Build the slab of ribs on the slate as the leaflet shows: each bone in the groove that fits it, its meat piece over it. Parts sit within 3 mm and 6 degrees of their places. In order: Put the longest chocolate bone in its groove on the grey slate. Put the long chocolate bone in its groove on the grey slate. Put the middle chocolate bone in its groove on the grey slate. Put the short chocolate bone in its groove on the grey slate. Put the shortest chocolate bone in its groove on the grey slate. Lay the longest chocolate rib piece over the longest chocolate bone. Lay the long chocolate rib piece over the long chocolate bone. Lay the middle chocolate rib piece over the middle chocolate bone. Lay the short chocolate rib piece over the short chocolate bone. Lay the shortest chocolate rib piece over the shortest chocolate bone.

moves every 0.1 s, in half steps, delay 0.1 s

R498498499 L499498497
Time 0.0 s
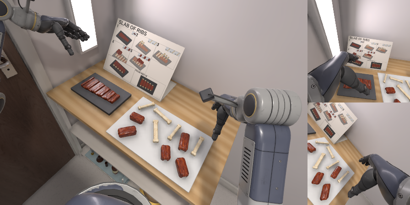C549 R563603324500600500527500596096t515488623i521606624m504606625r487607622l472604602e564604242 L441592395567574487479502402096t515512623i521394624m504394625r487393622l472396602e376619336

Lm500502500
Li498500500m500519499r500511501l500502501
L498500499i496500500m500544485r500542494l502524507
Li495500500m502554462r502563467l506554496
Lm502539457r503549448l507560468
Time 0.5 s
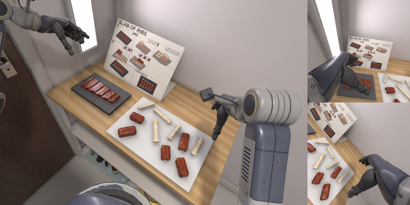C549 R563603324500600499527501596096t515488623i521606624m504606625r487607622l472604602e564604242 L441592395567574487479502402085t515512623i518395624m504429616r487425619l473412608e376618336

Li498500500m502516470l505537455
Ll501510466
Lm500501494
Lm500500496r500500498l500498495
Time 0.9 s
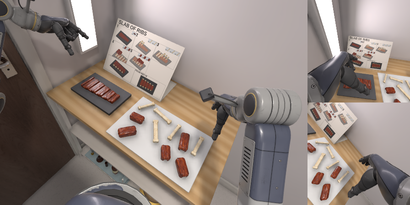C549 R563603324500600499527501596096t515488623i521606624m504606625r487607622l472604602e564604242 L441592395567574487479502402072t515512623i515395624m506456577r490460570l478462563e376619336

Lm500500497r500499496l501499497 B500498495
B499494481
Lr500500498l500500499 B498488464
Lr500500499 B497482450
